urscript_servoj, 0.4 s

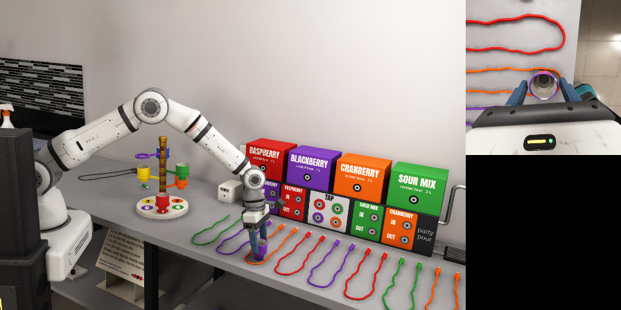R joints 88 52 78 -7 41 -145, 60 -678 911, -8 -15 -99, -88 47 0, 66. Torso joints 558. Base. Camera -1110 -522 1518, 97 -5 -26, -4 -100 5
servoj([1.5432, 0.9102, 1.3686, -0.1267, 0.7158, -2.5382])
rq_move(102)
set_torso([0.558])
set_base([0.000, 0.000, 0.0000])

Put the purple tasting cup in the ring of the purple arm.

servoj([1.5436, 0.9158, 1.3679, -0.1274, 0.7105, -2.5376])
rq_move(146)
set_base([0.000, 0.000, 0.0003])
